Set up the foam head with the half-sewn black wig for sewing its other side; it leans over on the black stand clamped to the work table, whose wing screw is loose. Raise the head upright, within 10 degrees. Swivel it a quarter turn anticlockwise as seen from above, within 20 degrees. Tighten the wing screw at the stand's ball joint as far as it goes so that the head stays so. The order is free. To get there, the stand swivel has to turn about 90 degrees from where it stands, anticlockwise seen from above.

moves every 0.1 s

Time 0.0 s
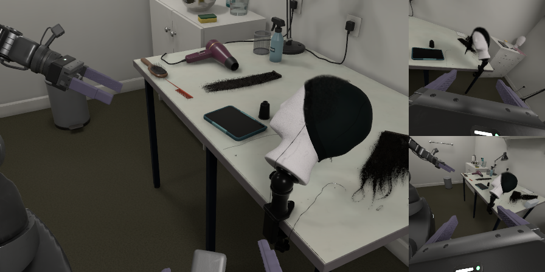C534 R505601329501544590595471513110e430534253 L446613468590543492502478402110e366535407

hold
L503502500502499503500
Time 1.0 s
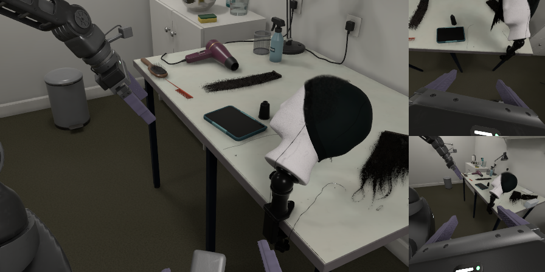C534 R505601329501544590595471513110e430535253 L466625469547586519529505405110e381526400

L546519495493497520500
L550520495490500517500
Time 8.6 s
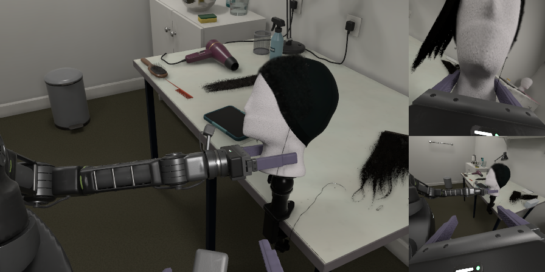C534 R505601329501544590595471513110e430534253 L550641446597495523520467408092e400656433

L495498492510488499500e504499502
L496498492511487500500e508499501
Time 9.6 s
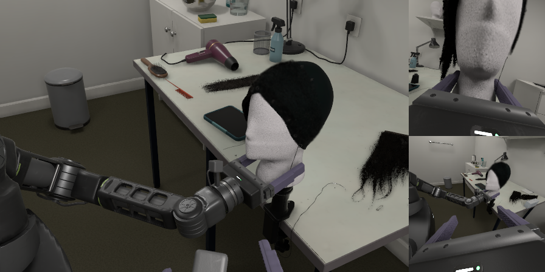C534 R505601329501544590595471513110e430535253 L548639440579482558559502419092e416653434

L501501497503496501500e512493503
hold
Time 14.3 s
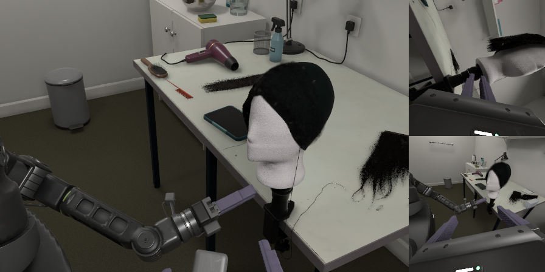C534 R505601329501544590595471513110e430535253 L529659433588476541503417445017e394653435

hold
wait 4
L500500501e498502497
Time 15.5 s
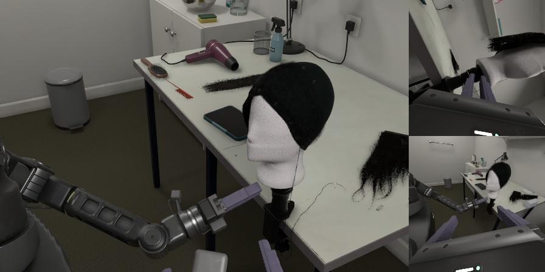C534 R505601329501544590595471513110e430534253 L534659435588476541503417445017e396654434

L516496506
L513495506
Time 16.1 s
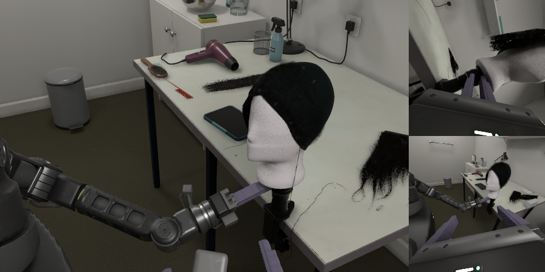C534 R505601329501544590595471513110e430534253 L539657437588476540502417445016e401654435

hold
L500499501500500500483
hold
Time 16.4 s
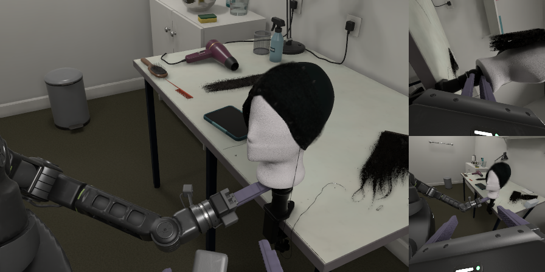C534 R505601329501544590595471513110e430534253 L539657437588476540502417445017e401654435

hold
hold
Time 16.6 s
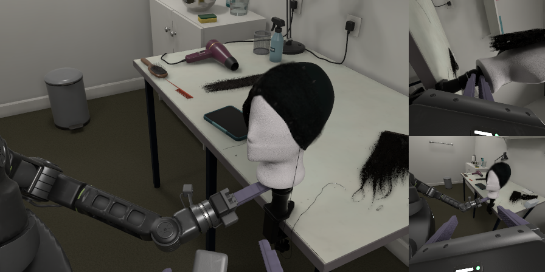C534 R505601329501544590595471513110e430534253 L539657437588476540503417445009e401654435

hold
hold
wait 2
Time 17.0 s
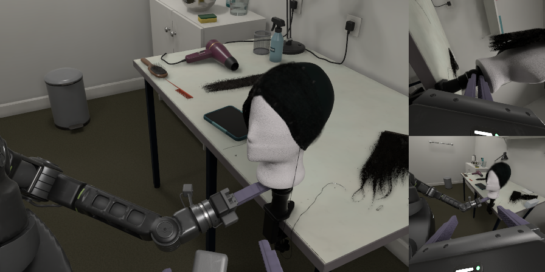C534 R505601329501544590595471513110e430534253 L539657437588476540503417444008e401654435

L500499499499498499500
L501499497500495499500e509503497
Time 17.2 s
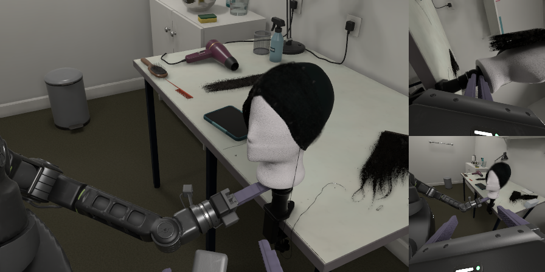C534 R505601329501544590595471513110e430534253 L539657437587477542504417445008e401655434

L502499495500494499500e514503496
L503499493500493499500e516504494
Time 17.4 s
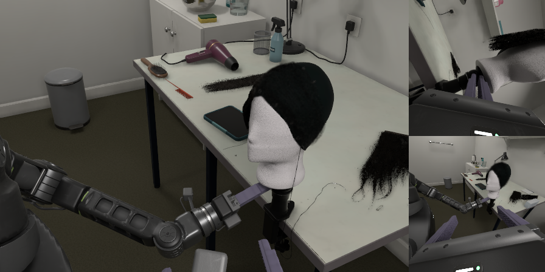C534 R505601329501544590595471513110e430534253 L539657437585476547508417445008e404655434

L505499491499493499500e519504493
L506499490499494499500e520503494
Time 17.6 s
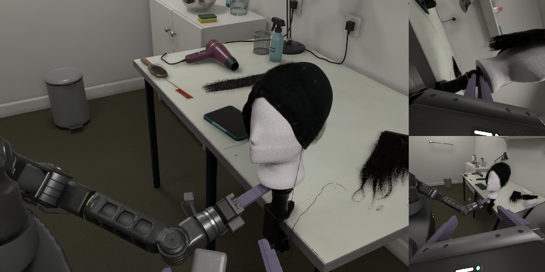C534 R505601329501544590595471513110e430534253 L540657436581476554512417446008e407656432

L506499490499497498500e518500497
L507499490500499499500e516497500
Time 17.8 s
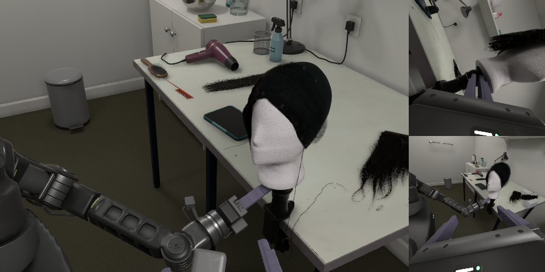C534 R505601329501544590595471513110e430535253 L540657436578476558514417446008e411657431

L507499491509498506500e512494504
L506499491521496515500
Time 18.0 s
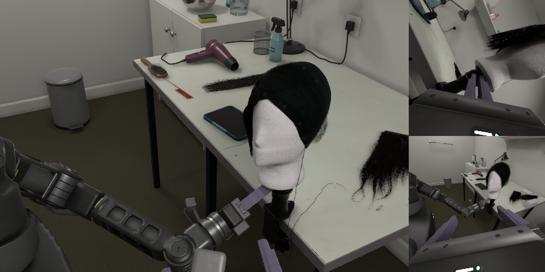C534 R505601329501544590595471513110e430535253 L540657435577476560523423440008e414656431

R500500500 L506499492532494523500
L506499493538493528500
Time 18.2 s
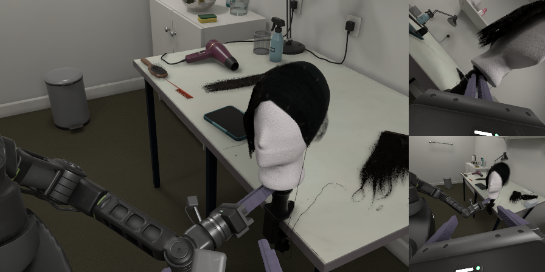C534 R505601329501544590595471513110e430535253 L540657435577476559540447426008e416654433

R500500499 L505499494541491530500e507488510
L505499495542491530500e507489508
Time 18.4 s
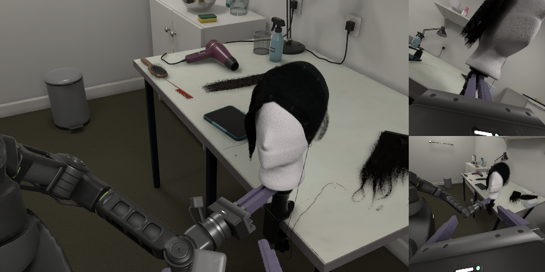C534 R505601329501544590595471513110e430535253 L541657434578476558555481419008e417652435

L504499496542490529500e509486509
L504499496542489529500e509489507
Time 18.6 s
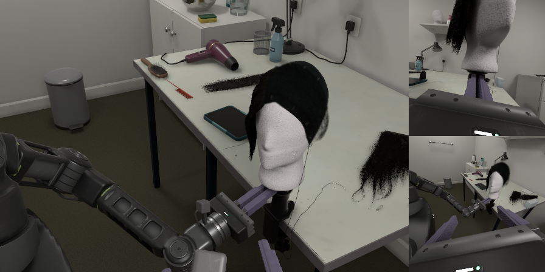C534 R505601329501544590595471513110e430534253 L541657434578476558562519424008e419649437

L504499496543489530500e502499500
L503499496543489530500e502500500
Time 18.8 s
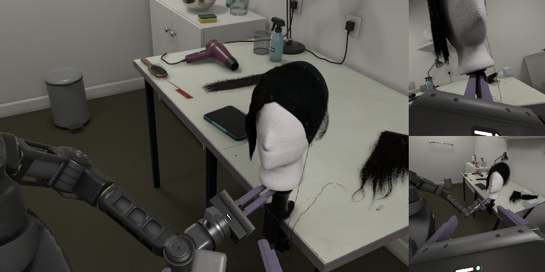C534 R505601329501544590595471513110e430534253 L541657435578476557560554441009e419649437

L503499495543488529500e502500499
L503499495543488529500e505498500
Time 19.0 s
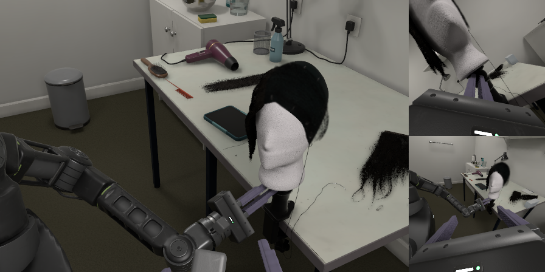C534 R505601329501544590595471513110e430534253 L541657435578476558549581467010e419649437

L503499495543488529500e503500499
L503500495544488529500e503501499
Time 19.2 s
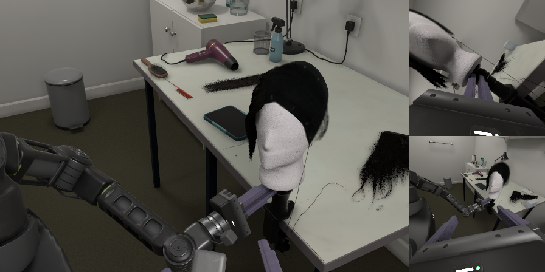C534 R505601329501544590595471513110e430534253 L541657435578476557530595498009e419648438

L503500496544488529500e502501498
L503500496542489529500e503498500
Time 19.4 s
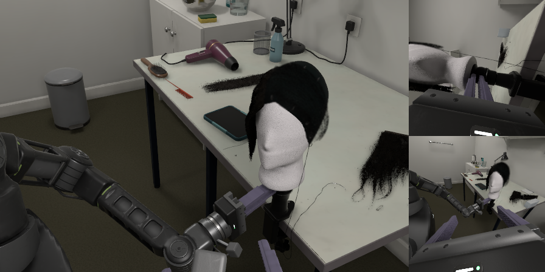C534 R505601329501544590595471513110e430534253 L541657434578476557507595530009e419648437

L503500496535490525500e501502498
L503500496528493519500e502502498
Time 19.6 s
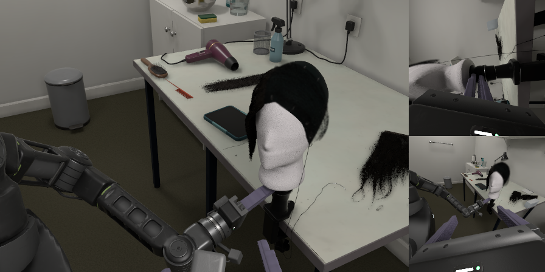C534 R505601329501544590595471513110e430534253 L541657434578477558488585551009e419648437

L503500497520495513500
L504500497514497509500
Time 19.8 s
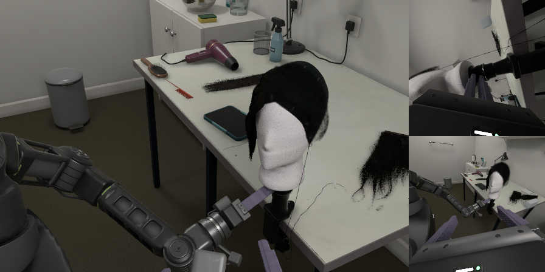C534 R505601329501544590595471513110e430534253 L541657434578476558480578559010e419648437

L503500497509499506500
hold
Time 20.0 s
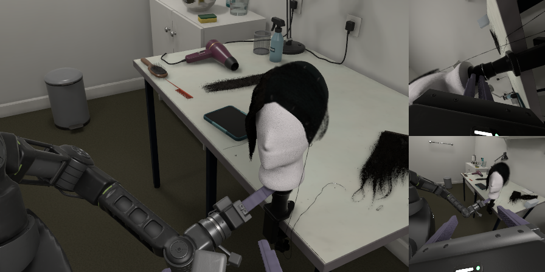C534 R505601329501544590595471513110e430534253 L541657434578476558477575562010e420648438

L503499497504501502500
hold
L500500500500500500500
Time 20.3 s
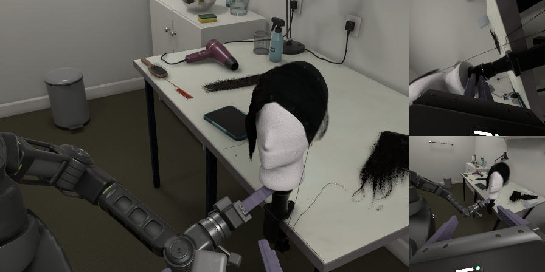C534 R505601329501544590595471513110e430534253 L541657434578476558477575562010e420648438

hold
hold
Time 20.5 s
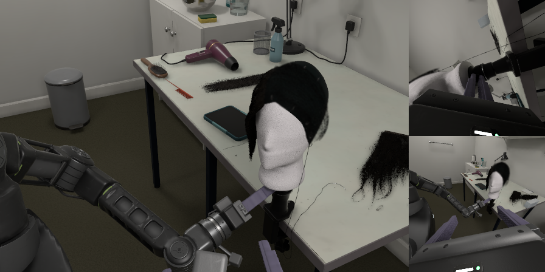C534 R505601329501544590595471513110e430534253 L541657434578476558478576561010e420648437

hold
L499499500500500500500
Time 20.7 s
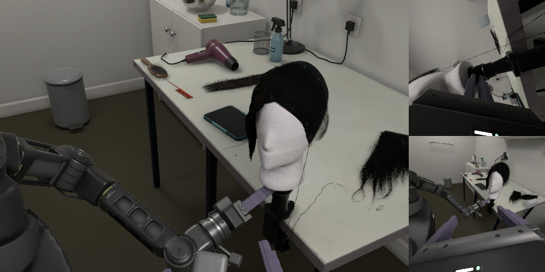C534 R505601329501544590595471513110e430534253 L541657434578476558478576561010e420648437

hold
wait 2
L500499500501500500510
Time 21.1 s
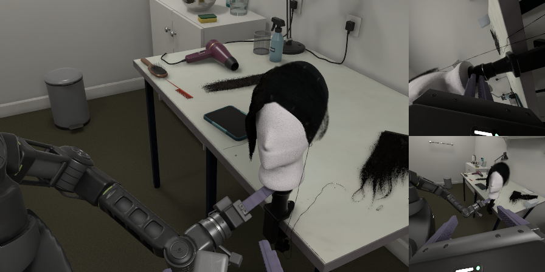C534 R505601329501544590595471513110e430534253 L541657434578477558478577560009e420648437

L501499498499502499508
L503499497495504496500
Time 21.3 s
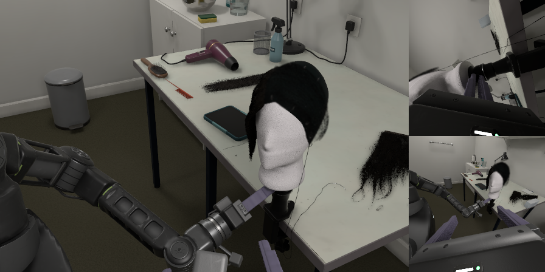C534 R505601329501544590595471513110e430534253 L541657434578476558480578559009e419648437

L503499497496504496500
L501498497499502498500
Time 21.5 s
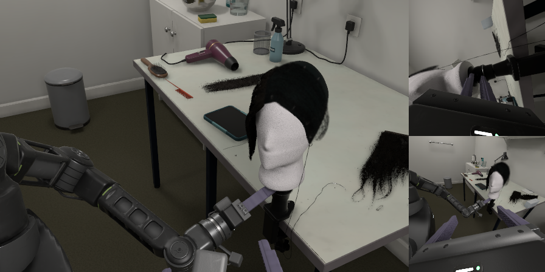C534 R505601329501544590595471513110e430534253 L541657434579476557484581556017e419649437

L497499496
L492501492
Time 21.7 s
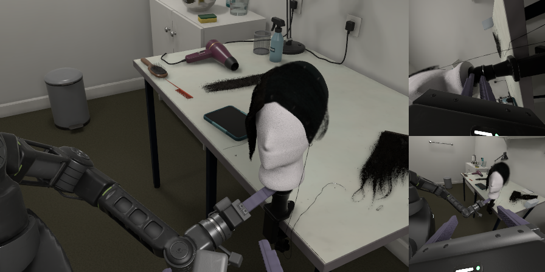C534 R505601329501544590595471513110e430534253 L541657433579476557484581556017e419649437

L485503489e487509495
L479505486500500500540e480516491
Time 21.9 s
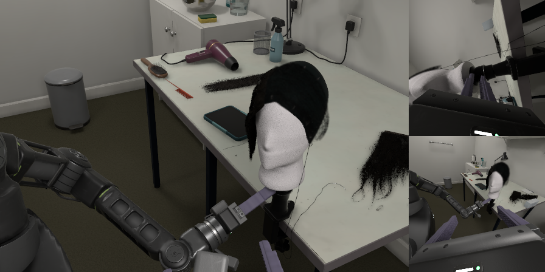C534 R505601329501544590595471513110e430534253 L538658431579476557484581556017e417650436

L474507483500500500540e477516490
L472507481500500500540e475517488
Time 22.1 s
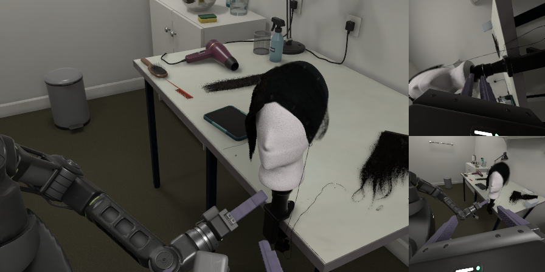C534 R505601329501544590595471513110e430534253 L533660427579476557484581556022e412654434

L474507482500500500540e478513489
L476506484501500499540e481511490
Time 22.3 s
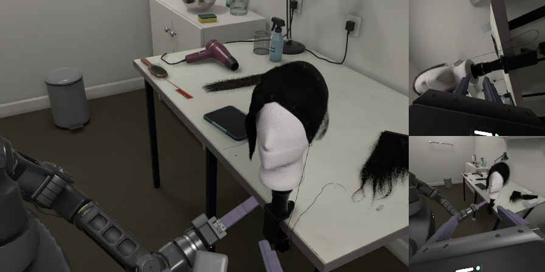C534 R505601329501544590595471513110e430534253 L527662423579477557484581556040e406657431

L481505488500500499540e485508492
L487503492500500500540e491504495
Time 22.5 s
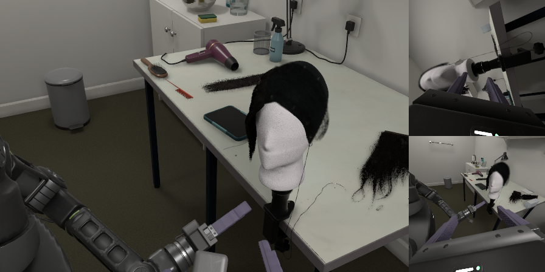C534 R505601329501544590595471513110e430534253 L523663420579476557485581556058e403659430

L494501496500500500540
L498501499500500500540
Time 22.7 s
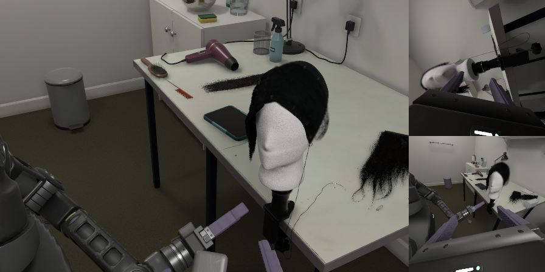C534 R505601329501544590595471513110e430534253 L521663419579476556484581556076e402659429

L500500500500500500534
hold
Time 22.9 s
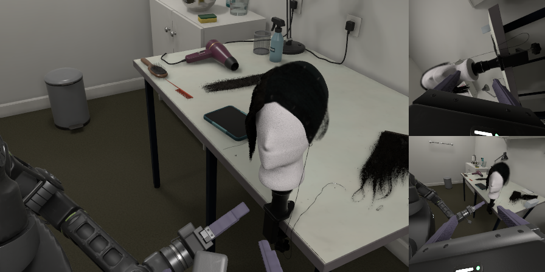C534 R505601329501544590595471513110e430534253 L521663419579476556484581556094e402659429

hold
hold
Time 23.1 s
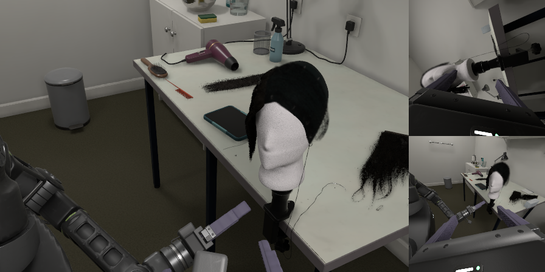C534 R505601329501544590595471513110e430534253 L521663419579476556484581556110e402659429

hold
hold
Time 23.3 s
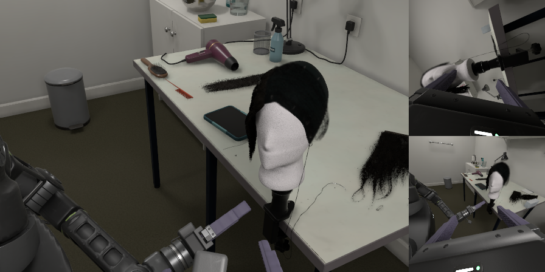C534 R505601329501544590595471513110e430534253 L521663419579476556484581556110e402659429

hold
hold
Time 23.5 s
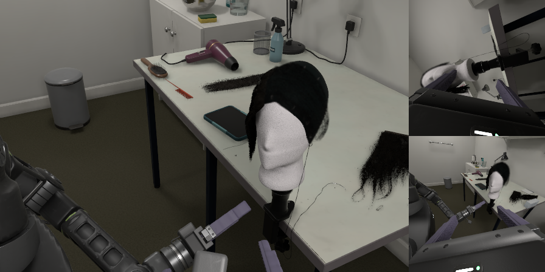C534 R505601329501544590595471513110e430534253 L521663419579476556484581556110e402659429

hold
hold
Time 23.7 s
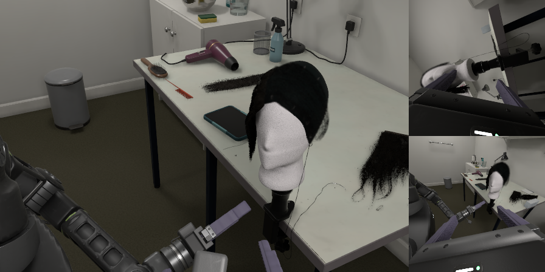C534 R505601329501544590595471513110e430534253 L521663419579476556484581556110e402659429

hold
hold
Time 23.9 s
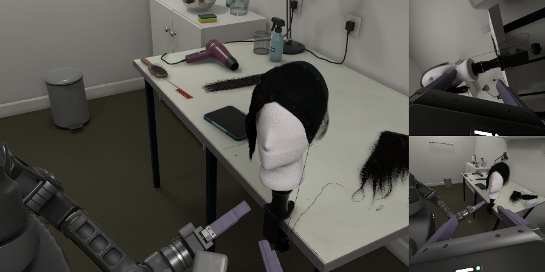C534 R505601329501544590595471513110e430534253 L521663419579476556484581556110e402659429

done
